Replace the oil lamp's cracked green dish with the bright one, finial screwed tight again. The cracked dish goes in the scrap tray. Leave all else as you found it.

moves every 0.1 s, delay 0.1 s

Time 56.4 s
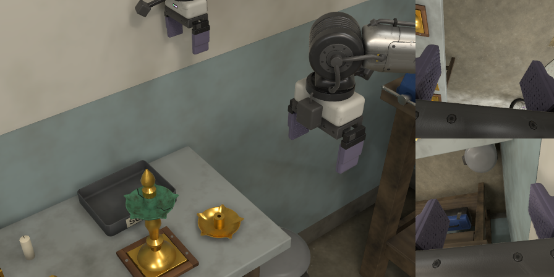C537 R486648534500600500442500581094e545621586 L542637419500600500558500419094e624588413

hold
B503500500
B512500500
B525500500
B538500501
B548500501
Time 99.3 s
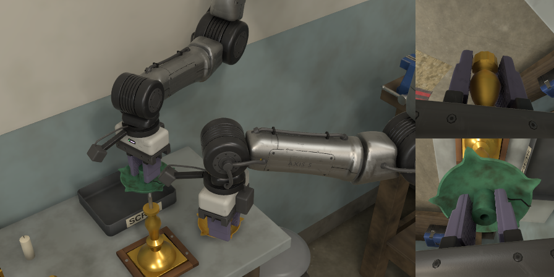C537 R465680458499600498421500561025e505643530 L504681420500600500544500590029e585644429

R479508547500510500500
R479516546500510500500
R480525542500509500500
R482533537500509500500
R485540532500509500500
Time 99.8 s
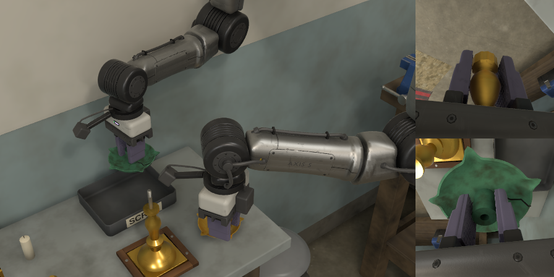C537 R455688481499600498432500574025e505644545 L504681420500600500544500590029e585644429

R488544528500510500500
R489545525500510501500
R489545524500509501500
R489545524500509500500
R489543523500509500500
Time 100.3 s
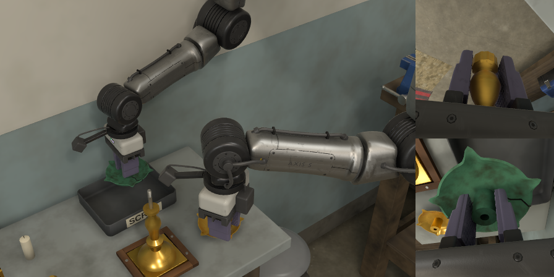C537 R448712495498600499446500584025e507644550 L504681420500600500544500590029e585644429

R491535519500508500500
R493525514500505500500
R496512507500503500500
hold
hold
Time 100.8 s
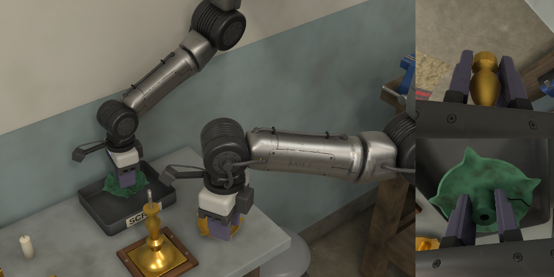C537 R445726503499600499455500589025e504643548 L504681420500600500544500590029e585644429

hold
R500512500
R500524500
R500529499
R500525499500500501527
R500515500
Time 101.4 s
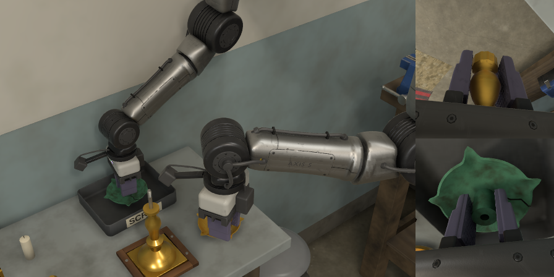C537 R445734503499600499455500589025e501643544 L504681420500600500544500590029e585644429

R500505500
hold
hold
hold
hold
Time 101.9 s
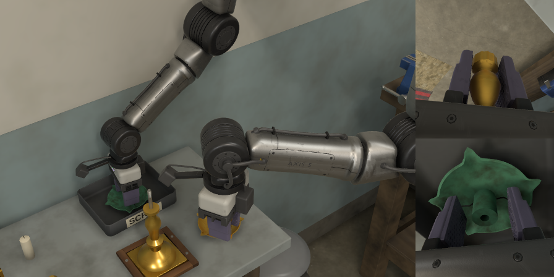C537 R445738502498600499455500589052e499643541 L504681420500600500544500590029e585644429

hold
R500487501
R500475500
R504470499
R510473496500499500500
R524481490500495499500
